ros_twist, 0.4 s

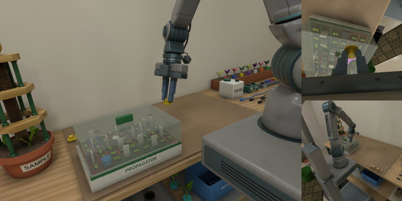R 391 166 980, -7 24 -97, -94 -33 -1, 17. Camera -148 527 1206, 83 -45 -34, -50 -86 -7

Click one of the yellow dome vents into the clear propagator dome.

twist: {linear: {x: 0.058, y: 0.120, z: 0.011}, angular: {x: 0.00, y: 0.02, z: 0.36}}
gripper: {position: 0.012}
